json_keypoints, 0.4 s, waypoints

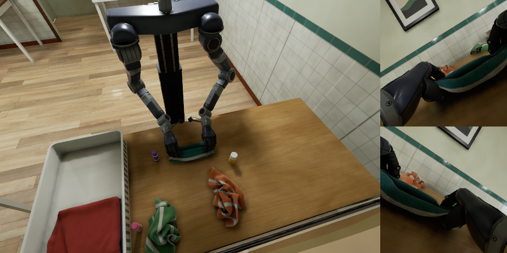R 451 -76 827, 70 13 -70, 71 -4 70, 8, tips 16 39 122, 22 62 126, 4 61 126, -13 58 123, -28 56 109. L 460 93 827, 68 -21 -70, -71 5 -70, 8, tips 17 -42 121, 22 -66 126, 3 -64 126, -13 -60 122, -27 -59 109. Base. Camera 922 -120 1733, -58 15 -80, 26 97 -1
{"right": {"points": [366.7, -92.6, 910.8, 440.8, -75.9, 816.9, 460.7, -77.0, 836.5], "thumb": [15.6, 38.7, 121.9], "index": [21.6, 62.1, 125.9], "middle": [3.6, 61.0, 125.9], "ring": [-12.7, 58.1, 122.9], "little": [-27.9, 56.2, 109.2]}, "left": {"points": [378.3, 118.0, 911.1, 450.0, 93.5, 817.0, 470.1, 92.2, 836.9], "thumb": [17.0, -41.8, 121.0], "index": [21.6, -66.0, 126.3], "middle": [3.4, -64.1, 126.3], "ring": [-12.9, -59.9, 122.2], "little": [-27.1, -59.0, 109.3]}, "base": [0.0, 0.0, 0.000]}

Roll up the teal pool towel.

{"right": {"points": [358.2, -91.8, 905.2, 440.1, -75.3, 818.4, 453.5, -76.0, 833.2], "thumb": [18.1, 62.3, 111.1], "index": [19.7, 43.6, 118.6], "middle": [4.5, 51.2, 121.7], "ring": [-12.5, 54.8, 121.3], "little": [-27.8, 56.7, 109.1]}, "left": {"points": [370.2, 118.8, 905.8, 449.5, 93.4, 818.8, 462.9, 92.6, 833.5], "thumb": [18.9, -62.2, 112.1], "index": [20.4, -46.5, 119.8], "middle": [4.4, -52.2, 121.3], "ring": [-12.9, -56.0, 121.2], "little": [-27.1, -58.0, 109.3]}, "base": [0.2, 0.0, 0.000]}
